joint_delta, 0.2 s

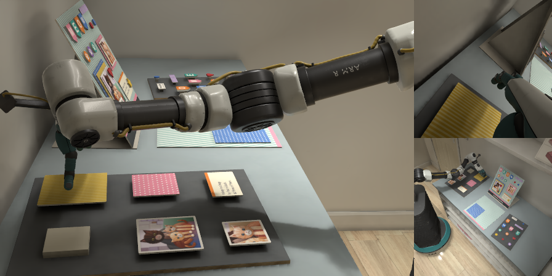R joints 31 63 52 18 -107 105, 259 -782 64, 0 0 -100, -82 -57 0, 96, tips 15 -36 106, 21 130 107, 4 130 109, -13 131 105, -31 125 83. Torso joints 273. Base. Camera 942 -202 506, -84 -38 -39, -42 91 4

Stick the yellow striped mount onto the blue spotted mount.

R485501498511511507500t500504505i500495505m500495505r500494505l502496505 B500500500
